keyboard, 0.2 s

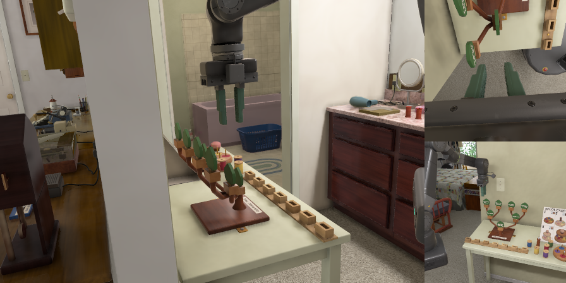R 31 140 720, 0 100 0, 95 0 33, 27. Base. Camera 448, -2 26 97, 100 7 0

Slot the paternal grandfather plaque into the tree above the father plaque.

> d44 r10 w15 z40
